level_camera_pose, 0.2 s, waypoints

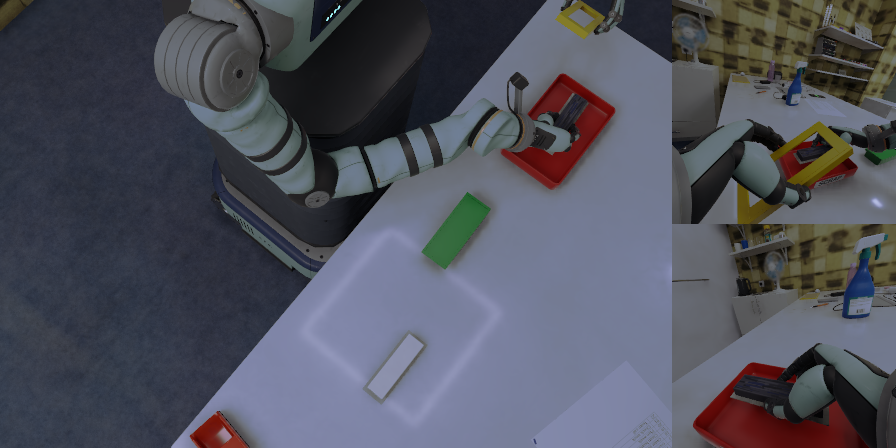R 407 1191 550, 47 63 62, 79 2 -62, 13, tips 13 20 104, 13 55 105, 6 37 55. L 431 1115 712, -53 57 -63, -77 0 64, 53, tips 13 -7 104, 17 -73 105, 4 -73 105. Base. Camera 1243, 1 96 29, 100 -1 0
R602798387547563562579502438013t500500500i500500500m500500500 L608779428447557437423500564053t500500500i500500500m500500500 B500500500

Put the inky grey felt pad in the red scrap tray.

R602802388548563561577503437000t500505499i500495499 L608779428447557437423500564038t500487499i500508500m499506499
